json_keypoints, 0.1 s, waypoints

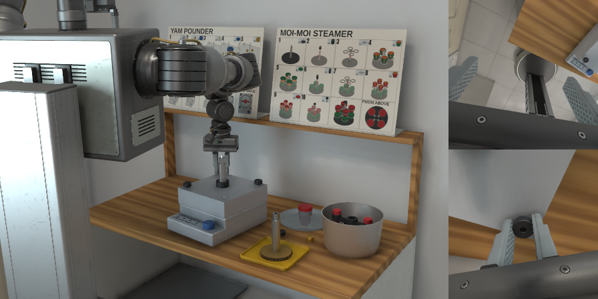R 618 -103 141, 0 0 -100, -21 98 0, 23. L 560 297 589, 0 0 -100, 0 -100 0, 110. Camera -965 -808 703, 88 39 -27, 39 -92 -3
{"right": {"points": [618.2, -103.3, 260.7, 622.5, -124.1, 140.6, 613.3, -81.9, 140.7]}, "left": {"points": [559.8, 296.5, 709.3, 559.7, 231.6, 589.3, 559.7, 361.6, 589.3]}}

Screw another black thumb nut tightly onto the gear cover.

{"right": {"points": [617.7, -102.8, 261.7, 615.8, -129.5, 141.6, 619.2, -75.4, 141.8]}, "left": {"points": [558.9, 296.4, 709.9, 558.8, 231.4, 589.9, 559.0, 361.4, 589.9]}}
